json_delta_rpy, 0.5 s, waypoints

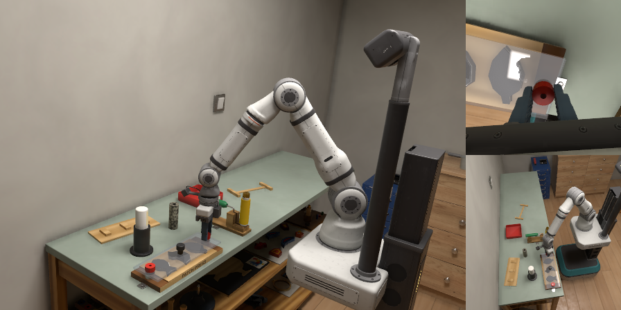R 458 239 856, -1 -1 -100, 31 -95 0, 29. Base. Camera -323 1311 1564, 52 -80 -29, -82 -56 8

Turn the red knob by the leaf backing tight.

{"arm": {"position": {"x": -0.7, "y": -0.6, "z": -0.2}, "rotation": {"roll": -0.1, "pitch": -0.7, "yaw": -63.7}, "grip": 0.23}, "base": {"forward": -0.1, "left": 0.0, "turn_left": 0.0}}
